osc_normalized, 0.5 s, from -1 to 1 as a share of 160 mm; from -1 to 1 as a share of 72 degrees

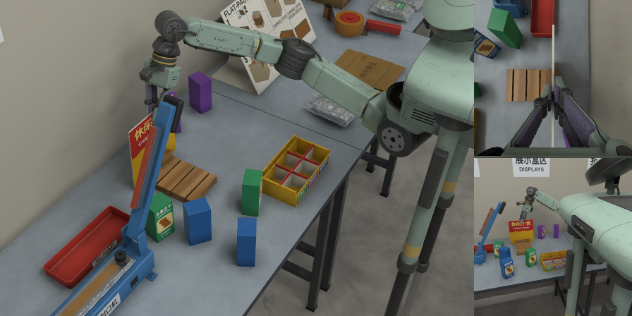R 829 274 1007, 3 38 -93, 100 0 3, 2. Base. Camera -69 1310 2098, 38 -63 -68, -85 -53 1

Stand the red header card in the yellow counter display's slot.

[-0.054, -0.030, 0.417, 0.000, 0.000, 0.000, 1.00, 0.000, 0.000, 0.000]
